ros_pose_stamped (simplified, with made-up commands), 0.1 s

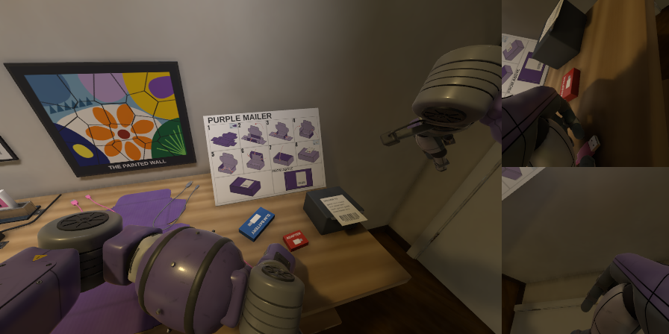R 527 -389 251, -8 -60 -79, 96 -27 10, 14, tips 15 26 124, 15 67 125, 6 43 75, -10 40 66. L 411 -37 1, 22 31 -92, -81 58 0, 12, tips 17 -28 107, 18 -66 108, 6 -44 75, -10 -40 66. Base. Head 0 33. Camera 200 0 441, 84 0 -54, 0 -100 0
right_pose: {position: {x: 0.5266, y: -0.3893, z: 0.2506}, orientation: {x: 0.764, y: 0.560, z: -0.222, w: 0.232}}
right_gripper: {position: 0.0142}
right_thumb: {thumb_x: 0.0152, thumb_y: 0.0259, thumb_z: 0.1244}
right_index: {index_x: 0.0154, index_y: 0.0669, index_z: 0.1252}
right_middle: {middle_x: 0.0059, middle_y: 0.0433, middle_z: 0.0748}
right_ring: {ring_x: -0.0100, ring_y: 0.0400, ring_z: 0.0665}
left_pose: {position: {x: 0.4106, y: -0.0375, z: 0.0015}, orientation: {x: -0.449, y: 0.872, z: 0.088, w: 0.173}}
left_gripper: {position: 0.0124}
left_thumb: {thumb_x: 0.0171, thumb_y: -0.0277, thumb_z: 0.1067}
left_index: {index_x: 0.0177, index_y: -0.0663, index_z: 0.1076}
left_middle: {middle_x: 0.0062, middle_y: -0.0438, middle_z: 0.0747}
left_ring: {ring_x: -0.0097, ring_y: -0.0402, ring_z: 0.0662}
base: {forward: 0.0000, left: 0.0000, turn_left: 0.000}
head: {pan: -0.001, tilt: 0.571}

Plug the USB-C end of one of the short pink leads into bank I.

right_gripper: {position: 0.0144}
right_thumb: {thumb_x: 0.0148, thumb_y: 0.0256, thumb_z: 0.1245}
right_index: {index_x: 0.0152, index_y: 0.0674, index_z: 0.1253}
right_middle: {middle_x: 0.0057, middle_y: 0.0432, middle_z: 0.0748}
right_ring: {ring_x: -0.0098, ring_y: 0.0400, ring_z: 0.0669}
left_pose: {position: {x: 0.4139, y: -0.0386, z: -0.0006}, orientation: {x: -0.444, y: 0.875, z: 0.089, w: 0.171}}
left_gripper: {position: 0.0077}
left_thumb: {thumb_x: 0.0171, thumb_y: -0.0302, thumb_z: 0.1062}
left_index: {index_x: 0.0177, index_y: -0.0643, index_z: 0.1071}
left_middle: {middle_x: 0.0062, middle_y: -0.0442, middle_z: 0.0745}
left_ring: {ring_x: -0.0097, ring_y: -0.0409, ring_z: 0.0659}
base: {forward: 0.0000, left: 0.0003, turn_left: 0.000}
